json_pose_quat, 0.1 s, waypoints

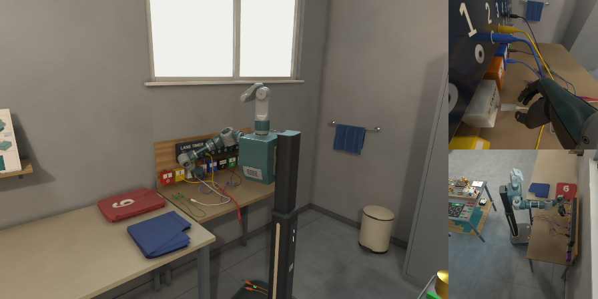R 635 -126 878, 43 -26 -86, -54 -84 -1, 20, tips 15 29 125, 24 64 125, 6 64 125, -10 40 62, -21 40 57. Base. Camera -601 1145 1556, 59 -76 -26, -79 -61 0
{"arm": {"position": [0.635, -0.126, 0.878], "rotation": [0.067, 0.927, -0.271, 0.252], "gripper": 0.020, "thumb": [0.015, 0.029, 0.125], "index": [0.024, 0.064, 0.125], "middle": [0.006, 0.064, 0.125], "ring": [-0.010, 0.040, 0.062], "little": [-0.021, 0.040, 0.057]}, "base": [0.000, 0.000, 0.000]}

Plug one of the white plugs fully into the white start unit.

{"arm": {"position": [0.635, -0.126, 0.877], "rotation": [0.069, 0.926, -0.271, 0.253], "gripper": 0.021, "index": [0.023, 0.064, 0.125], "ring": [-0.010, 0.040, 0.064], "little": [-0.021, 0.040, 0.058]}}
